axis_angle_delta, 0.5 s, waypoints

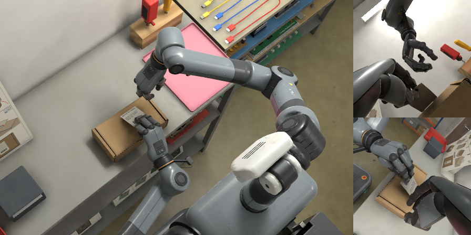R 504 -130 144, -2 -24 -97, 6 97 -24, 14, tips 17 32 124, 25 62 125, 6 62 124, -13 40 67. L 459 -42 107, 90 -5 -43, -42 20 -89, 0, tips 17 -41 123, 24 -54 124, 6 -51 125, -13 -42 56. Camera 49 386 1544, 22 -33 -92, -66 -74 11

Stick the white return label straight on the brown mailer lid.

right position: 0.1 6.3 -2.7; gripper: 1.4; thumb: 0.0 0.0 0.0; index: 0.0 0.0 0.0; middle: 0.0 0.0 0.0; ring: 0.0 0.0 0.0
left position: -0.8 -0.1 -2.1; rotation: 0.02 1.00 0.00 12.5; thumb: 0.2 -1.5 -0.6; index: -0.1 0.7 -0.3; middle: 0.0 0.8 -0.5; ring: 0.0 0.0 0.1
